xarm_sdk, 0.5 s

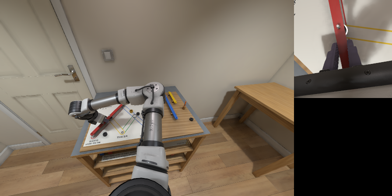R 718 191 846, 39 -27 -88, -57 -82 0, 19. Base. Camera 255 -14 1367, 78 -13 -62, -16 -99 0
arm.set_servo_cartesian([718.0, 190.9, 846.5, -180.0, -28.1, -34.8])
arm.set_gripper_position(147)
base.move(0.0, 0.0, 0.0)

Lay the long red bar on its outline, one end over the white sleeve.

arm.set_servo_cartesian([718.0, 191.0, 840.3, -180.0, -28.1, -34.7])
arm.set_gripper_position(85)
base.move(0.0, 0.1, 0.0)
